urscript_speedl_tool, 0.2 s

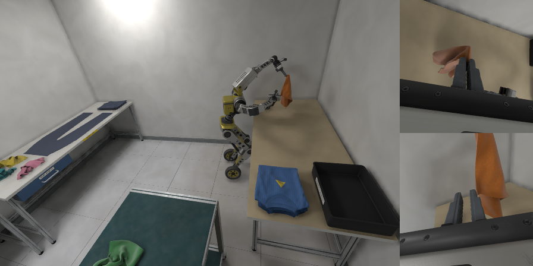R 688 794 1827, 50 0 86, 86 0 -50, 15. L 811 651 1949, 52 75 -40, -35 -24 -90, 4. Base. Camera 1913, -7 54 84, 99 13 0

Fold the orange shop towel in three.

speedl(in_tool([0.000, 0.000, 0.000, 0.00, 0.00, 0.00]), a=5) # right
rq_move(221) # right
speedl(in_tool([-0.021, -0.003, 0.008, 0.02, -0.12, -0.44]), a=5) # left
rq_move(251) # left
set_base([0.000, 0.000, 0.00])
